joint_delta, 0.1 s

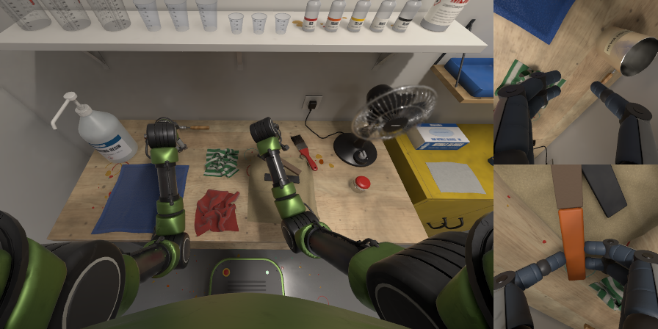R joints -20 19 96 -32 -90 -131, 596 -97 972, 0 0 -100, -81 59 0, 19, tips 0 -19 128, 12 17 130, -12 17 130. L joints 4 9 120 -16 -73 -154, 601 285 1062, 34 0 -94, 81 50 30, 40, tips 0 29 145, 12 -28 146, -12 -28 146. Torso joints 686. Base. Head 0 58. Camera 103 1 1677, 53 0 -85, 0 -100 0

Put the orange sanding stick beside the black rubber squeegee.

R494444574538522425485t500507497i500494497m500494497 L500500500500500500499t500500500i500499500m500500500 B500500500
